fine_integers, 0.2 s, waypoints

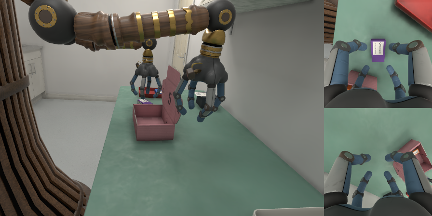R 689 -279 1043, -3 10 -99, -8 99 11, 64, tips 0 -42 179, 41 0 179, 0 41 179, -42 0 179. L 552 226 934, 0 0 -100, 28 96 0, 91, tips 0 55 179, 55 0 178, 0 -55 179, -55 0 179. Base. Camera 483 -849 1266, 15 92 -36, 99 -12 9
68941,-27883,104251,1225,-31058,-1647,6377,0,-4188,17899,4135,-20,17875,-22,4149,17882,-4152,-14,17882,55241,22615,93392,-4490,-31068,37,9070,0,5492,17855,5538,-12,17836,6,-5537,17862,-5517,8,17855,0,0,0

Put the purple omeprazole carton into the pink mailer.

68966,-27835,104252,1063,-31030,-1680,6390,0,-4167,17896,4147,-20,17870,-22,4190,17878,-4193,-14,17878,55241,22615,89892,-4411,-31134,47,9100,0,5541,17830,5550,-12,17830,6,-5549,17855,-5443,9,17848,-34,-22,-1
